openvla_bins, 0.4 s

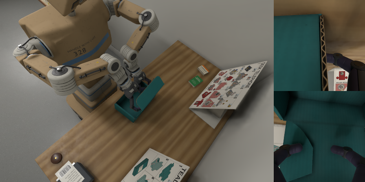R 41 68 854, 60 66 46, 51 -75 41, 54, tips 0 -41 131, 0 30 131. L 68 2 1029, 44 73 52, 62 -67 41, 4, tips 0 13 130, 0 -8 130. Base. Camera 1755, 8 -46 -88

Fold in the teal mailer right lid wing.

132 131 128 135 119 133 89 128 134 130 128 128 128 128 128 128 128 128 128 0 128 128 128 128 128 128 128 128 128
